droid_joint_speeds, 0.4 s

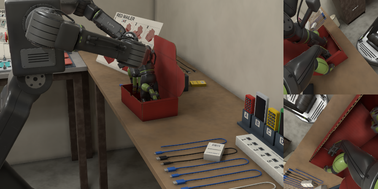R joints 68 -13 -97 52 61 -102 -25, 440 -10 844, 6 -91 -40, -2 40 -92, 40, tips 14 9 124, 23 65 124, 6 63 123, -10 41 61, -22 40 55. L joints 83 53 -114 97 -60 39 114, 422 186 844, -1 1 -100, -4 100 1, 3, tips 15 -37 123, 22 -56 123, 5 -55 121, -10 -43 56, -22 -42 51. Torso joints 457. Base. Camera -49 -1480 1471, 27 90 -35, 96 -29 -1

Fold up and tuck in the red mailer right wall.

[0.07, -0.03, -0.04, 0.01, 0.09, -0.02, 0.03, 0.70, -0.001, -0.040, 0.008, 0.000, 0.029, 0.003, 0.000, 0.030, 0.004, 0.000, -0.001, 0.006, -0.001, 0.001, 0.005, 0.00, 0.01, 0.00, 0.00, 0.00, 0.00, -0.01, 1.00, 0.000, 0.000, 0.000, 0.000, 0.000, 0.000, 0.000, 0.000, 0.000, 0.000, 0.000, 0.000, 0.000, 0.000, 0.000, 0.000, 0.000, 0.000, 0.000]
